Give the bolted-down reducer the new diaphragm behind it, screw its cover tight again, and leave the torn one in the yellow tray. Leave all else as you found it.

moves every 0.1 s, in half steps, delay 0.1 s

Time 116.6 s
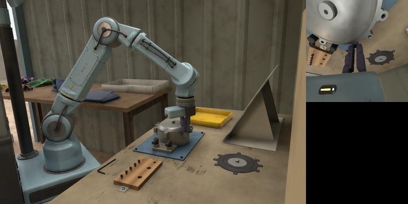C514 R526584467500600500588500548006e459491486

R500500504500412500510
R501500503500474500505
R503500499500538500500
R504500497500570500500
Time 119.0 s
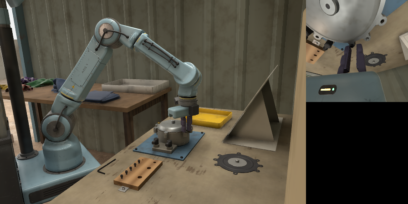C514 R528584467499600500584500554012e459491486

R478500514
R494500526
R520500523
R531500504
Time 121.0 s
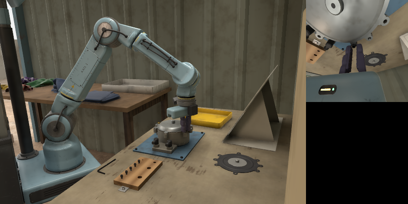C514 R527584467500600500584500554012e460491486

R487500489
R482498500
R478498514
R495500524
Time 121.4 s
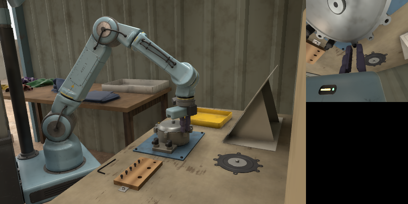C514 R527584467501600500584499555012e458491486

R518500522
R530502506
R524500487
R504500478
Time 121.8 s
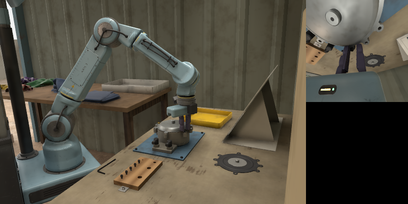C514 R528584469499600500584501554016e461492487

R481500480
R473500496
R478500514
R494500526
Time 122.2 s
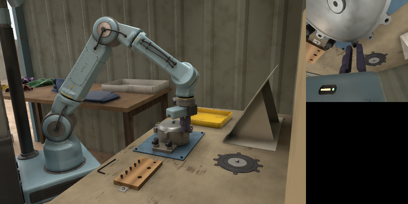C514 R527584467501600500584499555012e458491486

R520500523
R530500506
R524500487
R504500478
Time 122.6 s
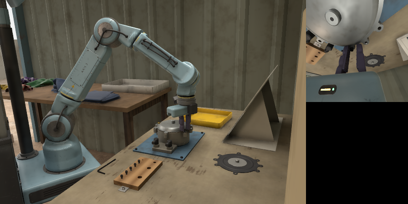C514 R528584470499600500584501554017e460492487

R483502480
R472502498
R478500514
R495500524
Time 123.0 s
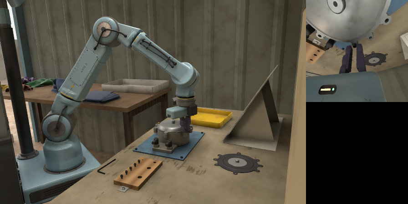C514 R526584468501600500584499555012e458490486

R520500523
R530500506
R524500487
R502500477
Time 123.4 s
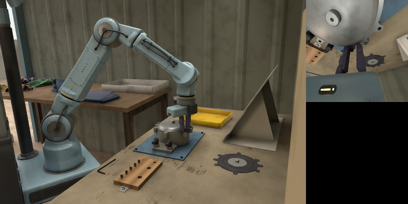C514 R528584469499600500584501554016e461492487

R483500480
R473500496
R478500514
R495500524
